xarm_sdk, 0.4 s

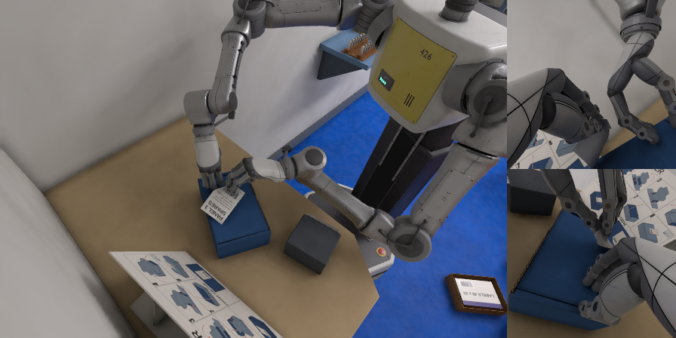R 679 -27 96, -7 1 -100, 23 97 -1, 23, tips 15 31 134, 25 70 135, 7 70 135, -11 71 132. L 659 55 158, 77 -6 -64, -64 5 -77, 0, tips 18 -48 133, 26 -56 136, 6 -53 134, -11 -50 130. Base. Camera 799 522 814, -26 -59 -77, -93 36 4
right.set_servo_cartesian([679.1, -27.4, 96.0, -179.7, -4.1, 166.4])
right.set_gripper_position(190)
right.move_thumb(15.3, 30.9, 134.0)
right.move_index(24.9, 70.4, 135.3)
right.move_middle(6.6, 70.2, 135.0)
right.move_ring(-11.3, 70.9, 131.5)
left.set_servo_cartesian([659.0, 55.4, 157.6, -129.8, 0.1, -94.2])
left.set_gripper_position(0)
left.move_thumb(18.1, -47.7, 133.5)
left.move_index(25.7, -56.3, 135.6)
left.move_middle(6.2, -53.0, 134.1)
left.move_ring(-11.3, -50.2, 130.3)
base.move(0.0, 0.0, 0.0)

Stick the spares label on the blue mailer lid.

right.set_servo_cartesian([678.2, -28.0, 90.2, -179.7, -4.3, 166.5])
right.set_gripper_position(196)
right.move_thumb(15.3, 29.8, 135.0)
right.move_index(24.9, 70.3, 135.4)
right.move_middle(6.8, 71.0, 135.3)
left.set_servo_cartesian([660.7, 55.4, 159.6, -129.8, 0.1, -94.2])
left.move_thumb(19.3, -62.4, 127.1)
left.move_index(22.4, -44.0, 130.5)
left.move_middle(5.9, -48.0, 131.2)
left.move_ring(-11.3, -49.7, 129.6)
